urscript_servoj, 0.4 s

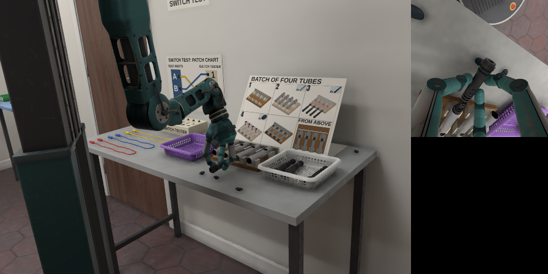R joints -45 0 98 -28 -100 -82, 314 206 45, -8 21 -97, -56 80 22, 22, tips 0 -22 153, 16 9 151, -16 9 151. Torso joints 788. Base. Camera 90 -818 458, 17 94 -29, 98 -20 -8
servoj([-0.7878, 0.0052, 1.7129, -0.4849, -1.7406, -1.4397])
rq_move(216)
set_thumb([0.000, -0.022, 0.153])
set_index([0.016, 0.009, 0.151])
set_middle([-0.016, 0.009, 0.151])
set_torso([0.788])
set_base([0.000, 0.000, 0.0000])

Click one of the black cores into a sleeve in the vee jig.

servoj([-0.7747, 0.0960, 1.6124, -0.4884, -1.7242, -1.4464])
rq_move(242)
set_thumb([0.000, -0.018, 0.151])
set_index([0.013, 0.007, 0.150])
set_middle([-0.013, 0.007, 0.150])
set_base([0.000, 0.000, 0.0001])
